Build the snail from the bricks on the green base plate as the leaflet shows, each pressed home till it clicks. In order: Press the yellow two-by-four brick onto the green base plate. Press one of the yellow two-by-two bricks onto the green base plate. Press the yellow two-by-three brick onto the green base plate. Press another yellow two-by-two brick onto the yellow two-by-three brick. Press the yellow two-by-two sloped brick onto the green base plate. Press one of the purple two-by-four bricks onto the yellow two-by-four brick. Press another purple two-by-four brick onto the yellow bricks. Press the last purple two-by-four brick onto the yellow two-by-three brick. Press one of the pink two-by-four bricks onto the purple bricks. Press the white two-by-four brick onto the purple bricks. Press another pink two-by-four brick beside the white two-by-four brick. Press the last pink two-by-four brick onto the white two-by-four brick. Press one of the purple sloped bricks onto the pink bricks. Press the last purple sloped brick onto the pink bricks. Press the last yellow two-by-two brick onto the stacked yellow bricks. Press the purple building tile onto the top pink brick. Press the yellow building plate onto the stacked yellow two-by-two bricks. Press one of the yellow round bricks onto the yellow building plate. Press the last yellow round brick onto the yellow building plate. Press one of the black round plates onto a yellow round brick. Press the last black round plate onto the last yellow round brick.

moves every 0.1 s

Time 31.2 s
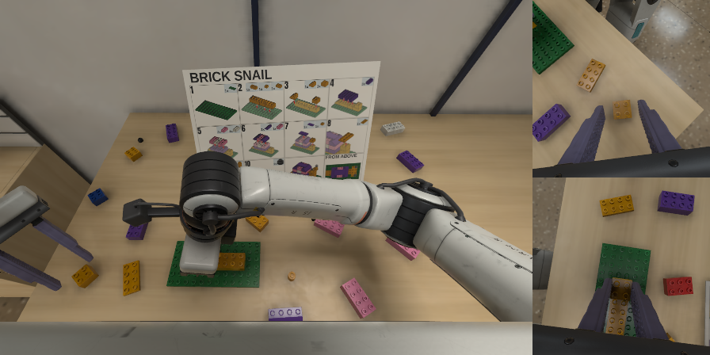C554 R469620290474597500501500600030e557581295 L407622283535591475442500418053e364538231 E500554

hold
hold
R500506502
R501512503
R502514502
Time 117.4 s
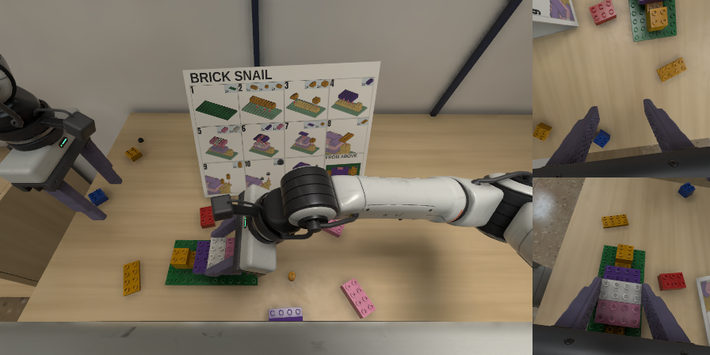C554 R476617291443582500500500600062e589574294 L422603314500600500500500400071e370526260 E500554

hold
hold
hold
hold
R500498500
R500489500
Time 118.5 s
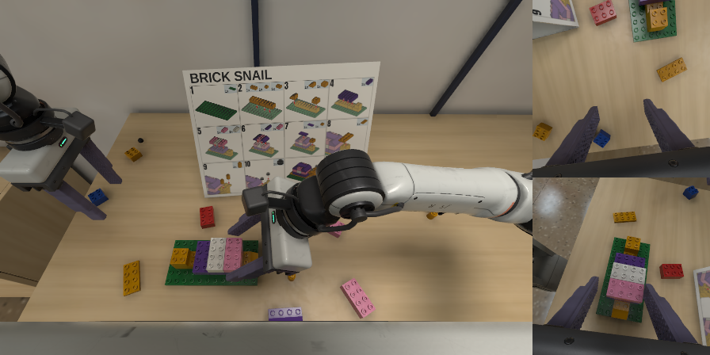C554 R489610288443582495492500600072e601568291 L422603314500600500500500400071e370526260 E500554

R548505488500490500500e549484470
R548507488500490500500e545485465
R548508488499490500500e541484462
R548508488499490500500e536481461
R548507488500490500500
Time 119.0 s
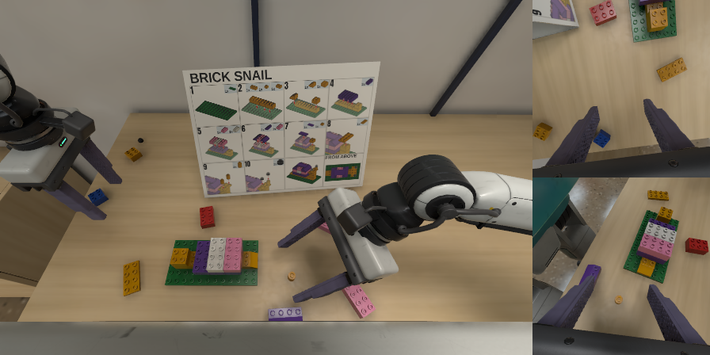C554 R513613282444582486476500597085e625559271 L422603314500600500500500400071e370526260 E500554

R548508488500490499500
R548508488500490499500
R547509489500490500500
R541509490500491500500
R534510491500493499500
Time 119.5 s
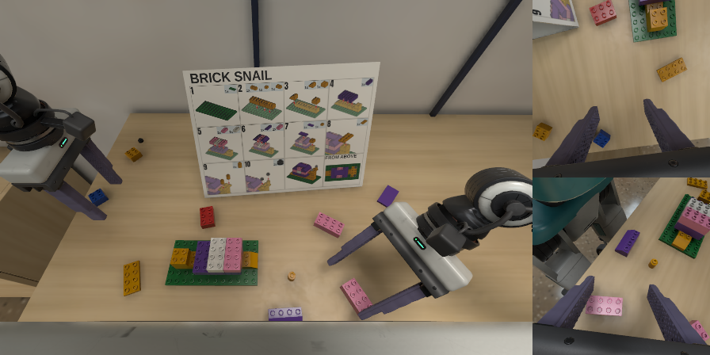C554 R541618275448582476457500590085e637548250 L422603314500600500500500400071e370527260 E500554

R523510494500496499500
R513509496
R506505498499499500500
hold
hold
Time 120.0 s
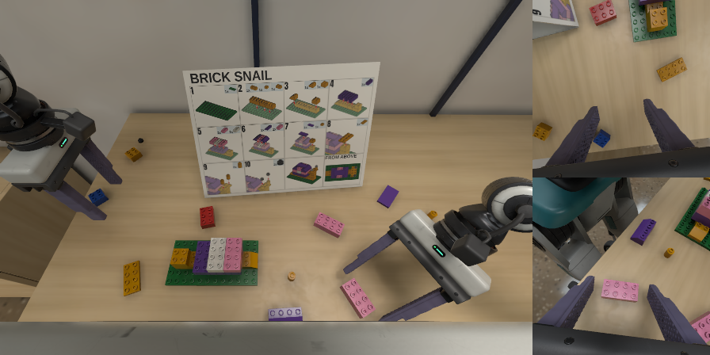C554 R548622273449582473454500589085e638545246 L422603314500600500500500400071e370526260 E500554

R500500500
hold
R499504500
R497510499
R496514498
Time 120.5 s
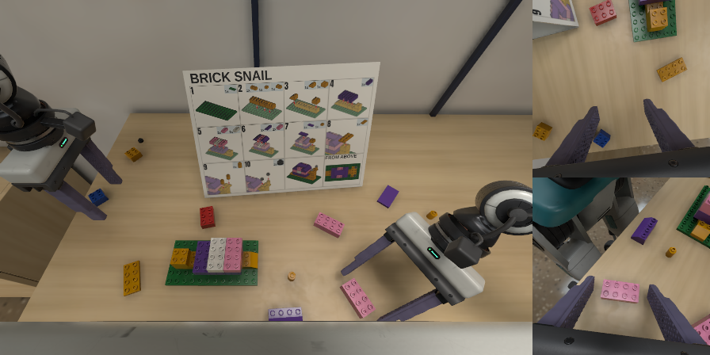C554 R547624273449582473453501589085e638546247 L422603314500600500500500400071e370526260 E500554

R496514499501500499500
R497511499
R498507499
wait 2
R500500500500500500460
R500500500500500500460
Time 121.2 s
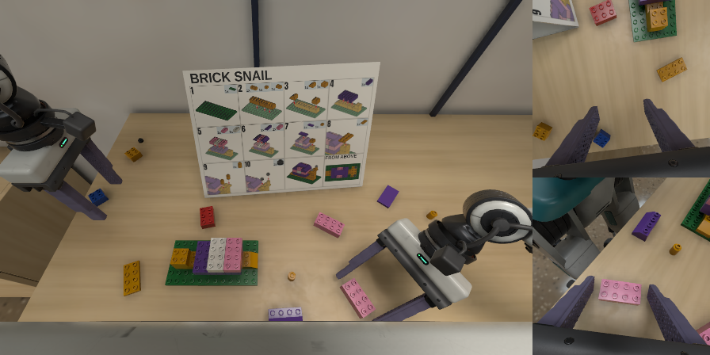C554 R546629273450582473454500589085e637549248 L422603314500600500500500400071e370526260 E500554

R500500500500500500460
hold
R500500500500500500460
R500500500500500500460
R500500500500500500490
R500500500500500500490
R500500500500500500490
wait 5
